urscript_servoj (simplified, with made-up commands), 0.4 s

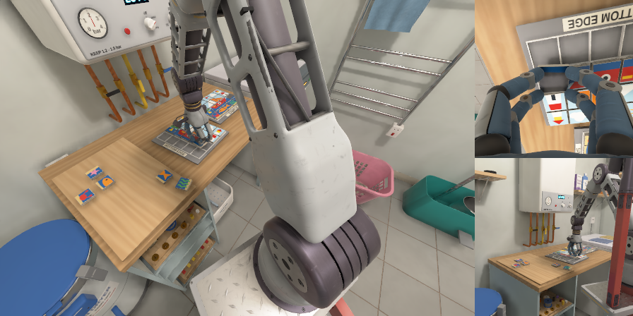R joints 1 34 108 0 38 -19, 827 -7 859, 0 0 -100, 95 32 0, 28, tips 18 -21 146, 18 24 147, -18 24 146, -18 -24 146. Torso joints 376. Base. Camera 291 148 1345, 56 -35 -75, -53 -85 0
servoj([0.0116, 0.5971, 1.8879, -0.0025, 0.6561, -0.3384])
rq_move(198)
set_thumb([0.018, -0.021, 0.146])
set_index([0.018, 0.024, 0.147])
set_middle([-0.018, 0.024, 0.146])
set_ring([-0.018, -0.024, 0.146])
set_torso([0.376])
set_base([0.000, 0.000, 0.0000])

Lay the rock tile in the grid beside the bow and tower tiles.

servoj([0.0428, 0.6118, 1.8858, -0.0114, 0.6465, -0.5011])
rq_move(228)
set_thumb([0.018, -0.009, 0.142])
set_index([0.018, 0.006, 0.141])
set_middle([-0.018, 0.007, 0.141])
set_ring([-0.018, -0.006, 0.141])
set_base([0.000, 0.000, 0.0002])
